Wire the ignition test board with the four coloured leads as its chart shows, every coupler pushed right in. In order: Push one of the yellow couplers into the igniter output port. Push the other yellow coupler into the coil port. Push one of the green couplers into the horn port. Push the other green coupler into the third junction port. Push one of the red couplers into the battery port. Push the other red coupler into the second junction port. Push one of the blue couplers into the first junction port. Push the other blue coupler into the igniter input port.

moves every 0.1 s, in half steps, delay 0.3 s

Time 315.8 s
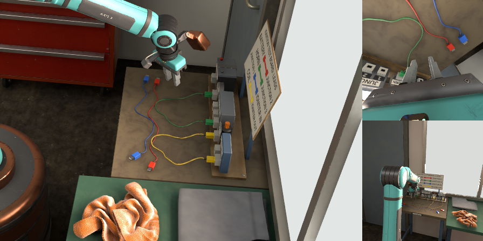C539 R518804678518596520423501563030

R473552538502450502500
R484548522500454502500
R493532507500466500500
R496520501500476500500
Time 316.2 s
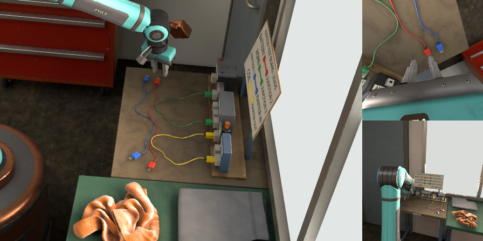C539 R509809692510596525407500537030

hold
hold
hold
hold
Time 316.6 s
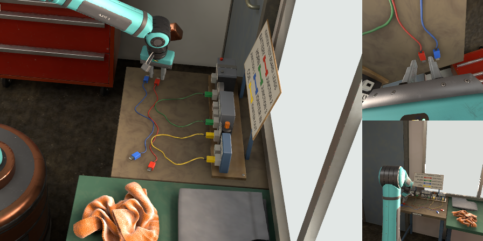C539 R508815694505596527402500518030

R500508498500498500500
R499520496498496500500
R499528496
R500528498
R498520498
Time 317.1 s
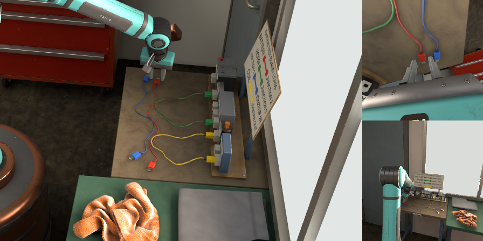C539 R508816694504596527401500516030

R498512498
hold
hold
R500498500500500500470
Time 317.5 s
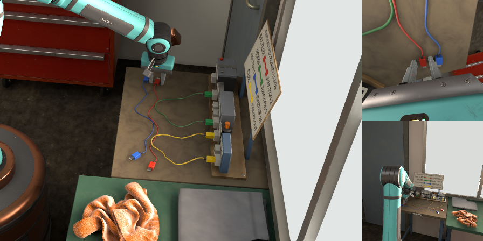C539 R508821694504596526401500515030

hold
hold
hold
hold
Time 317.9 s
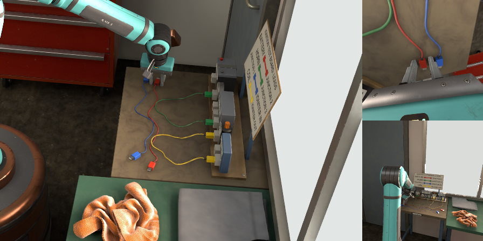C539 R508821694504596526401500515016

hold
R498486498500508500500
R502474500500518500500
R514458499500532500500
R531450502500544500500
R549454502502556500500
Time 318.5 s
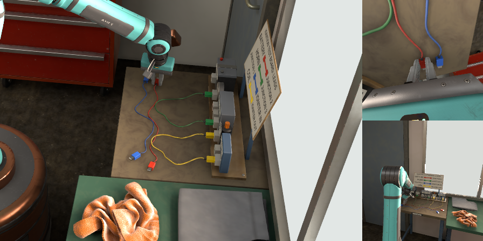C539 R508821694504596526401500517015

R564466503502568498500
R572480503502574498500
R576488503500578498500
R577494505500578498500
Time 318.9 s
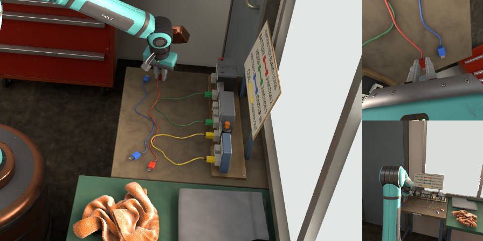C539 R513814694510596524409499541015

R578496504500580498500
R577498505500580498500
R577498505500578498500
R576498503500574498500
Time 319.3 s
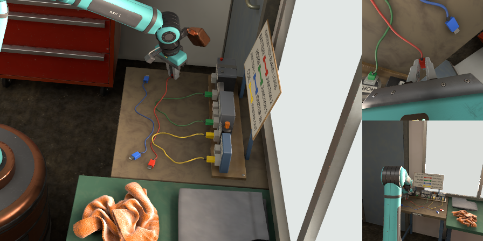C539 R526812694520596518435499576015

R574498503500570498500
R564496501500560498500
R549496502500548498500
R531496500500532498500
